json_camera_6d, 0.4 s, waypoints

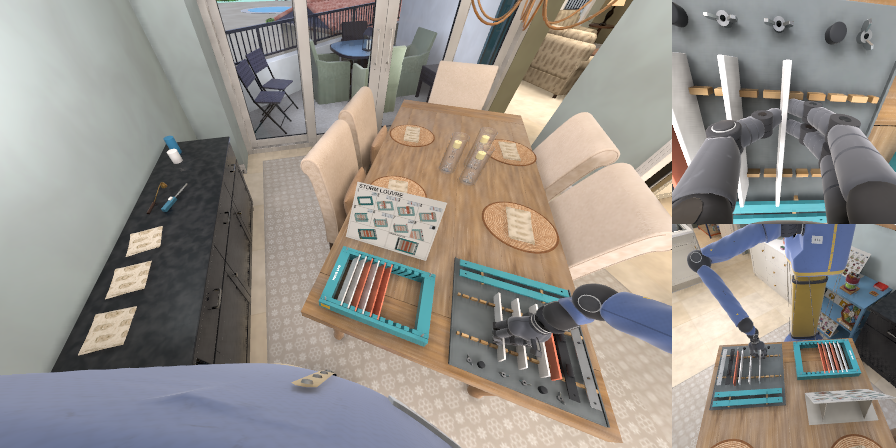R 621 426 842, -4 64 77, -93 -30 20, 1, tips 0 -12 176, 15 11 178, -15 11 178. Base. Camera 975, -1 -65 -76
{"arm": {"position": [0.621, 0.426, 0.842], "rotation": [-0.361, 0.708, -0.607, -0.932, -0.303, 0.200], "gripper": 0.001, "thumb": [0.000, -0.012, 0.176], "index": [0.015, 0.011, 0.178], "middle": [-0.015, 0.011, 0.178]}, "base": [0.000, 0.000, 0.000]}

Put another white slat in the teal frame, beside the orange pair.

{"arm": {"position": [0.612, 0.387, 0.799], "rotation": [-0.360, 0.707, -0.608, -0.931, -0.309, 0.192], "gripper": 0.000, "thumb": [0.000, 0.008, 0.166], "index": [0.015, -0.005, 0.170], "middle": [-0.015, -0.006, 0.170]}, "base": [0.000, 0.000, 0.000]}
